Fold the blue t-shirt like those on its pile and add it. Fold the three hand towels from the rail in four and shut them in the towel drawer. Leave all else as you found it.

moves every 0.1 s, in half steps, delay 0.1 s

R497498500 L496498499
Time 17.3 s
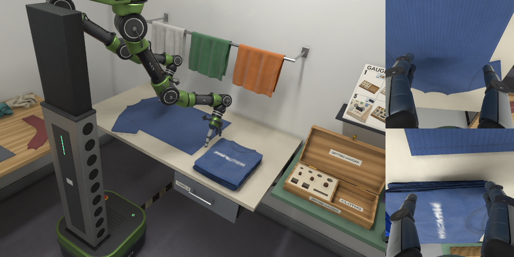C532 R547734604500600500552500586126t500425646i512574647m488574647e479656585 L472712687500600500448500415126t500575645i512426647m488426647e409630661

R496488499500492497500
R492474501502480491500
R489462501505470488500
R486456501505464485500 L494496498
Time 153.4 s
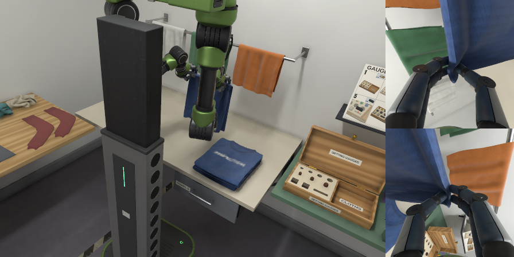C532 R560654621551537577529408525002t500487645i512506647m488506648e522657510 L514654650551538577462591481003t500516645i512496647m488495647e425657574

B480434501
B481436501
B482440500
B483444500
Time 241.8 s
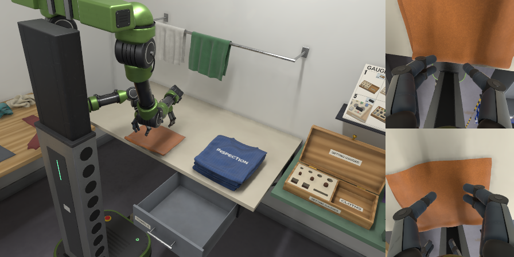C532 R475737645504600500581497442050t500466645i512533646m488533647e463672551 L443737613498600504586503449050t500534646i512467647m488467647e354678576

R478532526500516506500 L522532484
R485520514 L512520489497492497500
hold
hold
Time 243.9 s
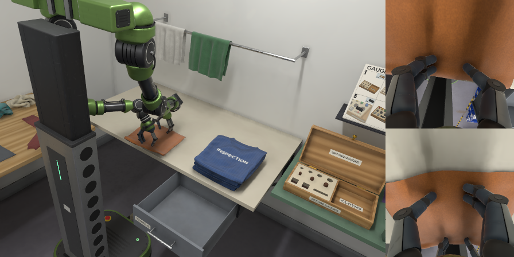C532 R473754651500600500587500450050t500466645i512533646m488533647e466664566 L451754612500600500589500454050t500534646i512467647m488467647e361678580

L498506499
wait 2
Rt500505500i500495500m500495500 Lt500495500i500505500m500505500
hold
Lt500495500
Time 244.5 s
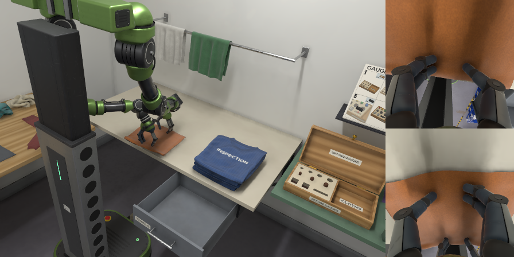C532 R473754652500600500587500450047t500467645i512532646m488532646e466664566 L451754612500600500589500454047t500532646i512468647m488468646e362678580

Rt500505500i500496500m500495500 Lt500494500i500505500m500505500
Rt500505500i500496500m500495500 Lt500494500i500505500m500505500
Ri500496500 Lt500494500i500505500
Rt500505500i500496500m500495500 Lt500494500i500505500m500505500
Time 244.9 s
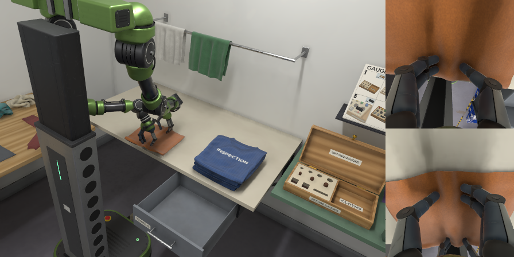C532 R473754652500600500587500450038t500472645i512528646m488527646e466664566 L451754612500600500589500454037t500527646i512472647m488472646e362678580

Rt500505500i500496500 Lt500494500i500505500
Ri500496500m500496500 Lt500494500i500505500m500504500
Rt500505500i500496500m500496500 Lt500494499i500505500m500504500
Rt500505500i500496500m500496500 Lt500494499i500505500m500504500
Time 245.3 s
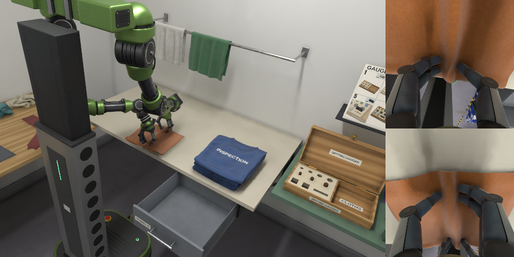C532 R473754652500600500587500450030t500477645i512524646m488523646e466664566 L451754612500600500589500454027t500520646i512477646m488476646e362678580

Ri500496500m500496500 Lt500495500i500505500m500504501
Rt500505500m500496500 Lt500496500i500505500m500504500
Rt500505500i500496500m500496500 Lt500496500i500505500m500504500
Lt500495500i500505500m500505500
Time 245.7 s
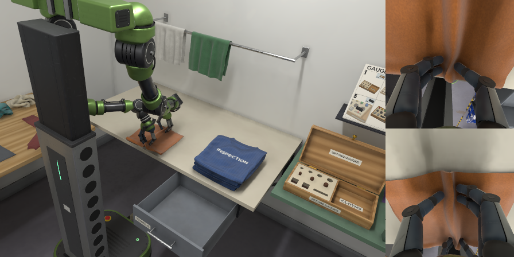C532 R473754652500600500587500450021t500482645i512520646m488520646e466664566 L451754612500600500589500454019t500516646i512481647m488480646e362678580

Rt500505500i500496501m500496501 Lt500495500i500505500
Rt500505500 Lt500494500i500506500m500505500
Rt500505500i500496500m500495500 Lt500499500m500505500
Rt500506500i500494500m500494500 Lt500500499i500504499m500506500
Rt500506500i500494500m500494500 Li500502499m500506500
